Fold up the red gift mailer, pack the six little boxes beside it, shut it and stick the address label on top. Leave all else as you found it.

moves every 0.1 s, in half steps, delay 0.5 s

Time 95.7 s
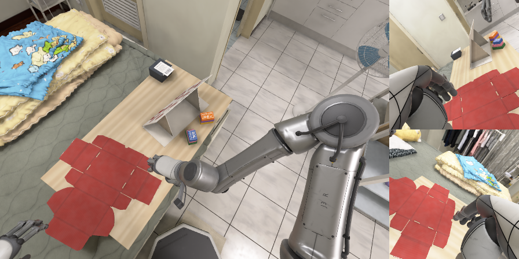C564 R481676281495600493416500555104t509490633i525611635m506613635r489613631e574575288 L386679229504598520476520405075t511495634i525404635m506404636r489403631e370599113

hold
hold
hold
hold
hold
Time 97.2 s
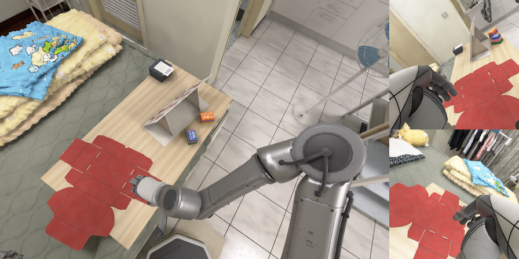C564 R473676268495600493415500553104t509490633i525611635m506613635r489613631e566575279 L378679215504598520478520405075t511495634i525404635m506404636r489403631e365599101

R502548500e498552504 L502548500e496544508
R502544498e498548502 L502542498e498544506
R504544498e498546502 L502542498e498542506
R504540498e500542500 L504540498e498542504
R502540500e498542500 L504538500e498542504
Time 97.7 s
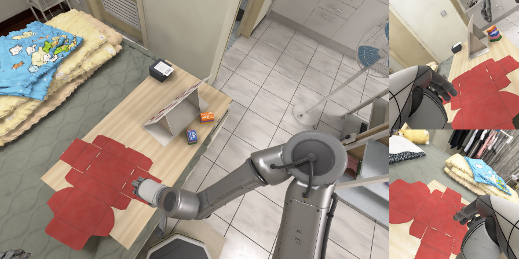C564 R473687268496600493415500553104t509490633i525611635m506613635r489613631e566587279 L378690214504598519478520405075t511495634i525404635m506404636r489403631e365609101

R502540500e498542500 L502540498e498542504
R502542498e498544500 L502540498e498540506
R504540498e500544500 L502540498e498540504
R504542498e500544500 L502540498e498542506
R502542500e498544500 L502540500e498542506
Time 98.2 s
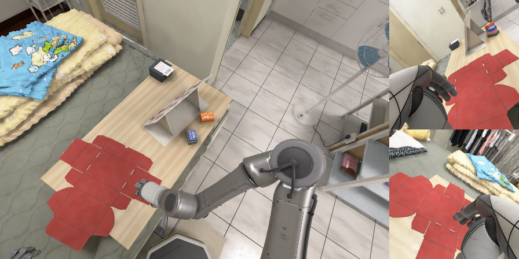C564 R473699268495600493415500553104t509490633i525611635m506613635r489613631e566598279 L378702214504598520478520405075t511495634i525404635m506404636r489403631e365621101

R502544500e498546500 L502542500e498544506
R502540500e500542498 L504540500e498546502
R502532498e500534494 L504532498e502546498
R502520498e500522494 L502520498e502534498
hold
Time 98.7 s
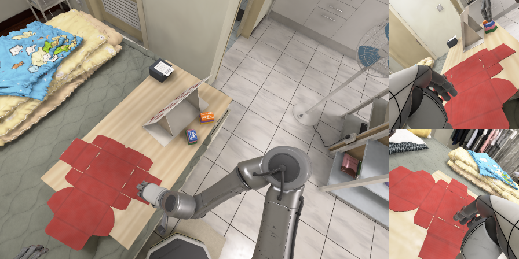C564 R473710268495600493415500553104t509490633i525611635m506613635r489613631e566610279 L378713214504598520478520405075t511495634i525404635m506404636r489403631e365632101

hold
hold
hold
hold
hold
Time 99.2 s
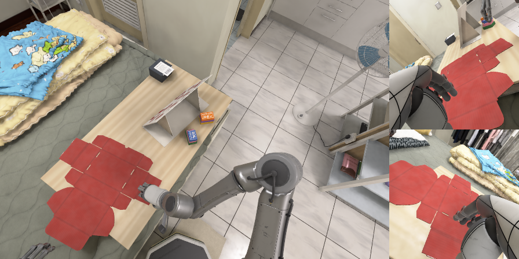C564 R472718268495600493415500553104t509490633i525611635m506613635r489613631e566617278 L378721214504598520478520405075t511495634i525404635m506404636r489403631e365641100

Lt500502500i499497500m500507498r500502500
Lt499507500i496492500m499529487r499519495
Lt498512500i493487500m499543468r499546474
Lt498513499i493488499m500538454r500547454
Lm501520464r503530453
Lr502509467
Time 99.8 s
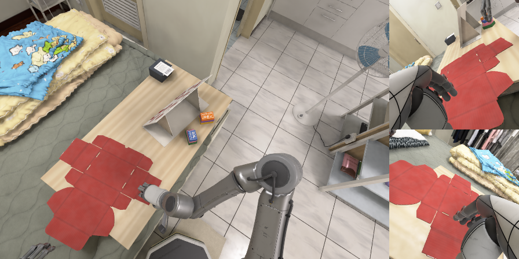C564 R472718268495600493415500553104t509490633i525611635m506613635r489613631e566617278 L378721214504598520478520405075t511495634i525403636m506405635r489404631e365641101

Lm501502492
Lm500500494r500500494
R500500498 Lt501497501i500504501r500500498
R470498495 L496488504502502500500t501494501i500508501
R430496492 L486478510506502498500t502491501i500510501
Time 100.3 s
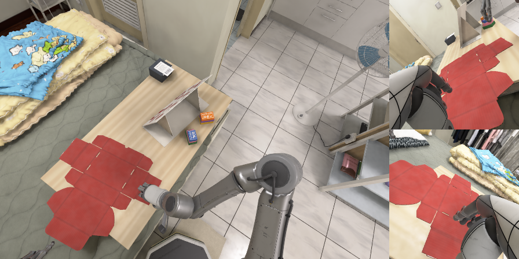C564 R472718268495600493415500553104t509490633i525611635m506613635r489613631e566617278 L378721214504598520478520405073t509510633i517388634m506453586r489457578e365641101

R398506490500498500500e386498506 L473484519510504496500t502490500i500510500
R384522488e372514508 L463502525512506496500t502491500i500510499
R388532488e378528506 L461512527512506496500t502491498i500510495
R398532488500498502500e394534502 L463514523510504498500t502491495i500510492
R406528489e402534495 L467512521508504498500t503490492i500510490e485494541
